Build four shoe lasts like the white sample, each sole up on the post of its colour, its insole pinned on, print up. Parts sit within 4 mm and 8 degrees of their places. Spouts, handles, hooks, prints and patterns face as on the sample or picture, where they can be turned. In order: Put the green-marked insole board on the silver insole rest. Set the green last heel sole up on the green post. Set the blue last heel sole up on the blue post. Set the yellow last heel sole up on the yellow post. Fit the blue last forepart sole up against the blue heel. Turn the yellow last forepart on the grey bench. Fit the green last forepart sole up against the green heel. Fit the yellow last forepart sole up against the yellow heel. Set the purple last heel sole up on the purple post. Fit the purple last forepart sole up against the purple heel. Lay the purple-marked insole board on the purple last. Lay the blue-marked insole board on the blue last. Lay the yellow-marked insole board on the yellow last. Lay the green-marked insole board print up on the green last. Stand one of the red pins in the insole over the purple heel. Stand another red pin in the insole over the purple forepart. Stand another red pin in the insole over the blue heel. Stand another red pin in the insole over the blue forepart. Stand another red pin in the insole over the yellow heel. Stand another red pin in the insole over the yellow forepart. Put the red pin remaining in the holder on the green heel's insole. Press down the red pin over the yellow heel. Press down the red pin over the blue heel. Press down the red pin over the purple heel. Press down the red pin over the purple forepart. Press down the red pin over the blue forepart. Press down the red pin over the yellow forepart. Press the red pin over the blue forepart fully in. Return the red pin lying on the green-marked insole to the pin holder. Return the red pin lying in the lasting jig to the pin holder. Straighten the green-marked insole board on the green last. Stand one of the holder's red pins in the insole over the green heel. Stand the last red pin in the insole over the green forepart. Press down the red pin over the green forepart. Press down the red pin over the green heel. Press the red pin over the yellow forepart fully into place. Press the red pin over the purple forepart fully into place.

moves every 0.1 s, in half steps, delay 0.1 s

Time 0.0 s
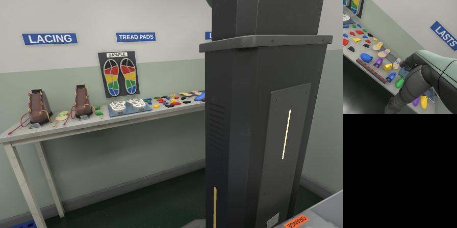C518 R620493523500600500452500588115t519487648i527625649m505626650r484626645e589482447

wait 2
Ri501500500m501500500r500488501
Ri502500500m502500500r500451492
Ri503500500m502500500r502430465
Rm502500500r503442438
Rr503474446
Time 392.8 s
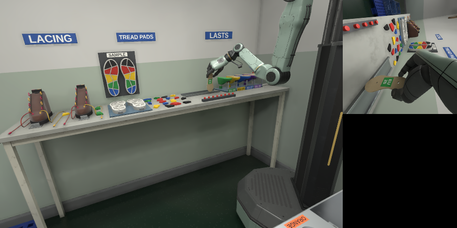C518 R576538582469571564409498458024t519525649i520585650m508552583r487549574e648535491

R498508508
R494516515498500499500
R491514522495500497500
R487510529491500495500
R487504534487500495500
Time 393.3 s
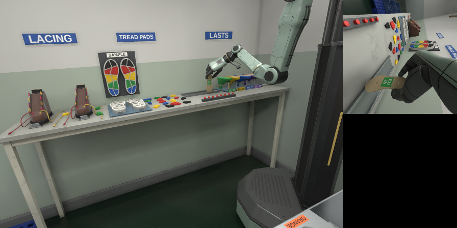C518 R574541586470573562409498458024t519525649i520585650m508552583r487549574e647534494

R486500536481500493500
R485498537476500490500
R485500537470500489500
R485502537468500488500t500502500i500497500
R485502537469500486500
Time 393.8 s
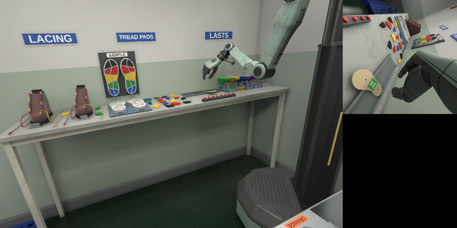C518 R570542595477587544409496459018t519530648i520581650m508552583r487549574e640529513

R487502529474500489500t500500501i500499501m500500507r500499506
Rt500503500i500497500
Rt500504500i501495500
Rt500505500i501494500
Rt500504500
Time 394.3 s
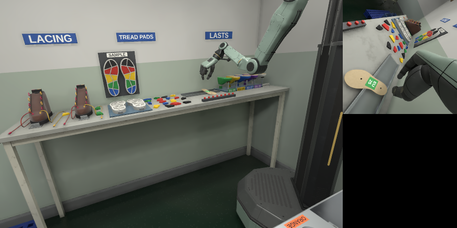C518 R569543599482594531409496459012t519533648i521577650m508552589r487548579e635522526

Rt500504500i500495500
Rt500504500i500495500
Rt500504500i501495500
Rt500504500i501495500
Rt500504500i501495500
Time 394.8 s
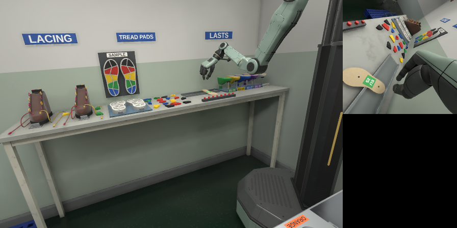C518 R569543600482593531409496459003t520539649i522569650m508552589r487548579e635522525

Rt499504500i500495500
Rt499504500i500495500
Rt500504500
R500502500498500499500t500499500i499506499
R500510500496498498500t501494500i499511499
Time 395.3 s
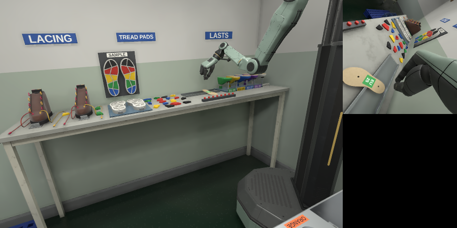C518 R569543599482593531409496459000t519545649i522563651m508552589r487548579e635522525

R500520500496498495500t500491500i498514500
R499528502494498495500t500489500i498513500
R499530502494498495500t500489500i499511500
R499530502494496495500t500489500i499511500
R499530502494496495500t500489500i499511500
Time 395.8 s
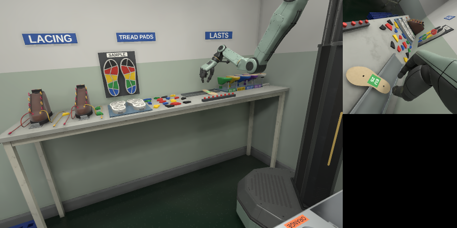C518 R569550600486596525409498458017t519531649i520582650m508552590r487548579e634521527

R499530502492498494500t500490500i499510500
R499532502492498494500t500493500
R499532502494496495500
R500528500494496495500
R500524500494498495500
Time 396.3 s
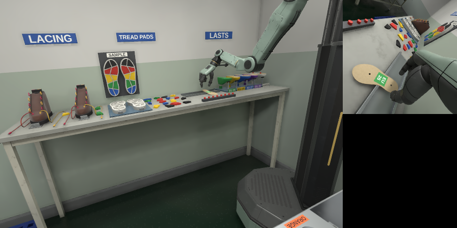C518 R569559600491598518411500455034t519519649i519593650m508552590r487548579e632519530

R500518500
R500508500498500499500
hold
hold
R500510500
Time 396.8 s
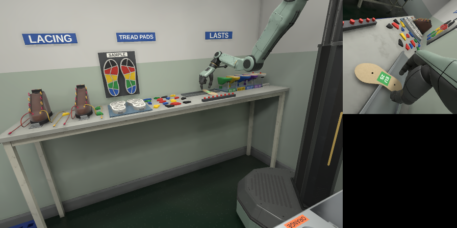C518 R569562600493599515411501454035t519519649i519593650m508552590r487548579e631517531

R500520500
R501526498
R501526498501500498500t500503500i500498500
R501518498t500506500i500495500
R500510500
